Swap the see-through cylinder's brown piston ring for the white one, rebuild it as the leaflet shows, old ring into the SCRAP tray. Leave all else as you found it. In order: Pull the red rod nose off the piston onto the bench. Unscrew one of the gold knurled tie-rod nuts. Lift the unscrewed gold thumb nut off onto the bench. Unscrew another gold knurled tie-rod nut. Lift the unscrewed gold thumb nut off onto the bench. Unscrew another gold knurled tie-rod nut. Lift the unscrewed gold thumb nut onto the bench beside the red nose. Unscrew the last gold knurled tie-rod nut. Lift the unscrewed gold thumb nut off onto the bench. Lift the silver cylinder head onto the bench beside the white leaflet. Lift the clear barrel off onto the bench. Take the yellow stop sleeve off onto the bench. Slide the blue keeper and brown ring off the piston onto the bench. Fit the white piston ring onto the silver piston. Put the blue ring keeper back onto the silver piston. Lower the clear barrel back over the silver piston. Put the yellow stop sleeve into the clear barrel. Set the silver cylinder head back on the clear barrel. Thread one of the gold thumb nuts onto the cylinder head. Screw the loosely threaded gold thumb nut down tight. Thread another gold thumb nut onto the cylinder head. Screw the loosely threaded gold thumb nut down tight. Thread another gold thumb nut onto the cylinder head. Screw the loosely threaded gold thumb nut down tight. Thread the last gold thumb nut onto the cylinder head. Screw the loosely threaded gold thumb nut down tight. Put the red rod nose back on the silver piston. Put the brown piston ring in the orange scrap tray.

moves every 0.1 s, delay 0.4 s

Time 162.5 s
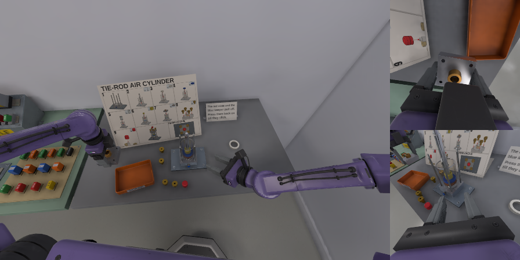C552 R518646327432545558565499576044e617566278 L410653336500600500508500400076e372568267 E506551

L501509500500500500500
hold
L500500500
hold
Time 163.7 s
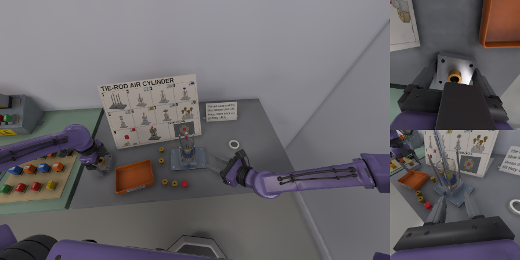C552 R518646327432545558565499576044e617566279 L399668335500600500508500400089e372570268 E506551

L511464501
L524464502
L537466503
L547468504
L551468504e512477526
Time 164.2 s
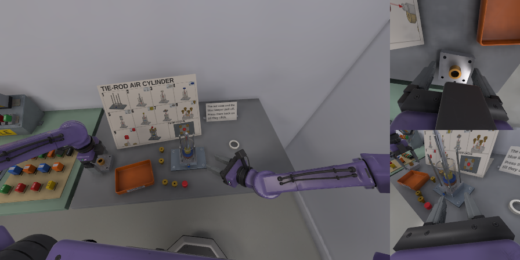C552 R518646327432545558565499576044e617566278 L399662335500600500508500400089e371570264 E506551

L552467504500500500481e514475526
L552468504e517473527
L552469504e521472529
L554471504499500499500
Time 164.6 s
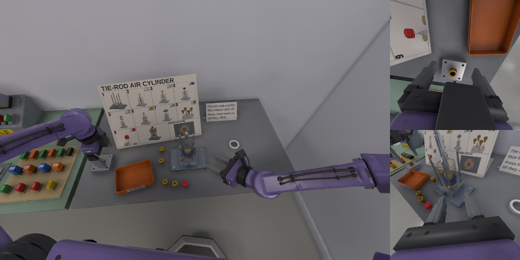C552 R518646327432545558565499576044e617566279 L411649336500600500508500400089e372567267 E506551

L555473505
L555475505
L556477505
L557480505e537479527
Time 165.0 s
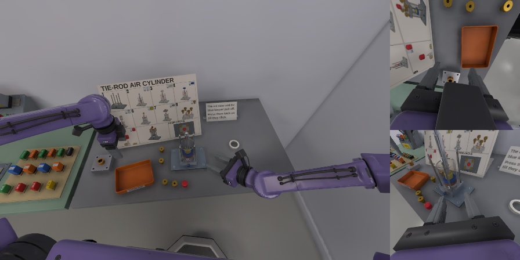C552 R518646327432545558565499576044e617566279 L431636338499600501509501400070e379556277 E506551

L558482505e540483526
L559485505e542485525
L560486505e545486523
L560487506e547489521
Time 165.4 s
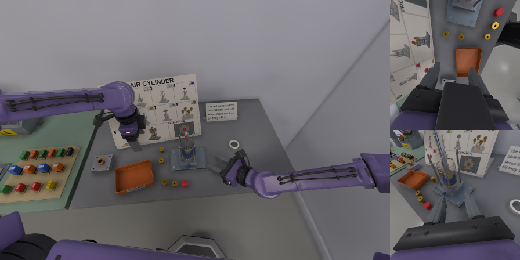C552 R518646327432545558565499576044e617566278 L451627339499600500509500400070e391545288 E506551

L556493505e545494518
L550503505e541501517
L536517503
L519532502
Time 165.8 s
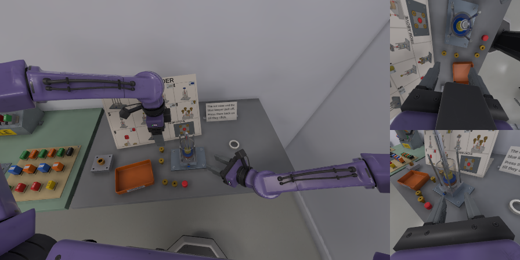C552 R518646327432545558565499576044e617566279 L471621340499600499509500400070e407538298 E506551

L505539502
L499540502
L498534501e502517508
L499527500e501515507
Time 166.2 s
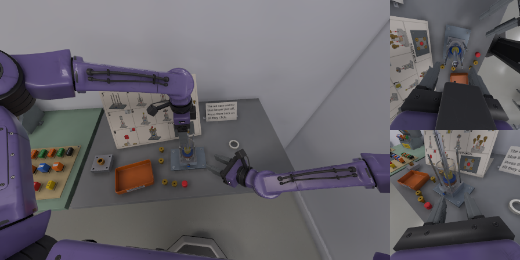C552 R518646327432545558565499576044e616566279 L492621342499600499509499400070e423538304 E506551

L500518500
hold
hold
hold
